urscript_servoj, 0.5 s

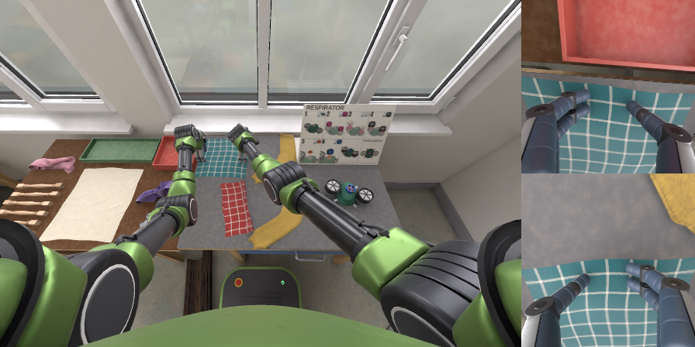R joints -29 52 26 -27 -45 -137, 719 91 779, 0 0 -100, -100 2 0, 50, tips 0 -34 146, 12 33 147, -12 33 147. L joints 9 32 62 8 -55 168, 725 307 779, 0 0 -100, 100 -2 0, 50, tips 0 34 145, 12 -33 147, -12 -33 147. Torso joints 571. Base. Head 0 57. Camera 105 2 1563, 54 0 -84, 0 -100 0
servoj([-0.5041, 0.9071, 0.4567, -0.4654, -0.7873, -2.3871]) # right
rq_move(153) # right
set_thumb([0.000, -0.034, 0.146]) # right
set_index([0.012, 0.033, 0.147]) # right
set_middle([-0.012, 0.033, 0.147]) # right
servoj([0.1508, 0.5665, 1.0810, 0.1358, -0.9580, 2.9313]) # left
rq_move(154) # left
set_thumb([0.000, 0.034, 0.145]) # left
set_index([0.012, -0.033, 0.147]) # left
set_middle([-0.012, -0.033, 0.147]) # left
set_torso([0.571])
set_base([0.000, 0.000, 0.0000])
set_head([0.0017, 0.9992])

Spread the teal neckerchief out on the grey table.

servoj([-0.5032, 0.9516, 0.3475, -0.4946, -0.7308, -2.3466]) # right
rq_move(152) # right
set_index([0.012, 0.034, 0.147]) # right
servoj([0.1505, 0.5717, 1.0512, 0.1381, -0.9348, 2.9276]) # left
rq_move(153) # left
set_index([0.012, -0.034, 0.146]) # left
set_base([0.000, 0.000, 0.0002])
